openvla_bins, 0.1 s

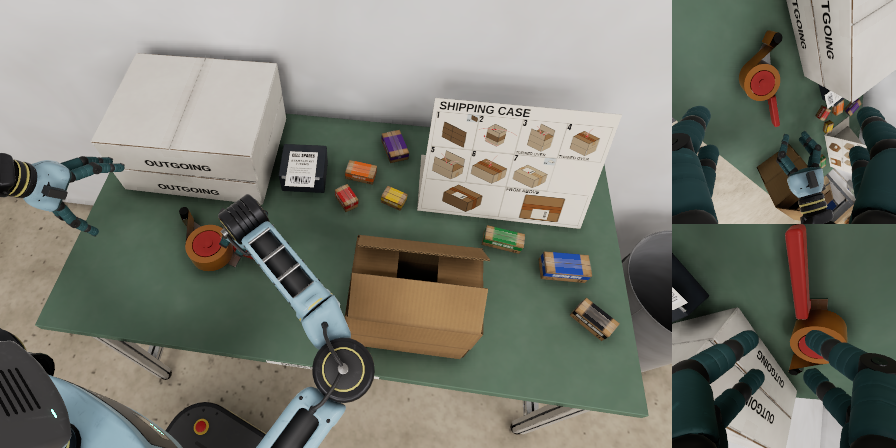R -202 14 1019, -19 10 98, -50 85 -19, 36, tips 19 -28 132, 19 25 132, -19 25 132, -19 -25 132. L -452 -54 881, 43 13 89, 40 -91 -6, 112, tips 19 66 131, 19 -66 131, -19 -66 131, -19 66 131. Base. Camera 1062, -2 -51 -86

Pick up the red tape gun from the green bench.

127 132 143 116 116 124 119 128 128 128 128 128 128 128 128 128 128 128 128 128 128 128 128 128 128 255 128 128 128 128 128 128 128 128 128 128 128 128 128 128 128
